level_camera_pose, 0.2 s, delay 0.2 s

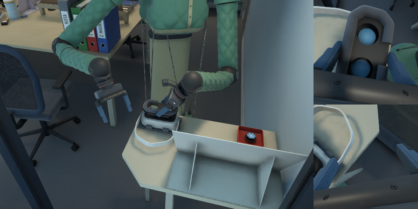R -165 719 831, 34 83 -45, -80 0 -60, 110. L 25 750 912, -59 79 15, 25 0 97, 83. Camera 855, 0 63 78, 100 0 0
R459680458534583455420500440110 L506688478441579515525500597083

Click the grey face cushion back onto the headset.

L506690478442580515525500597073
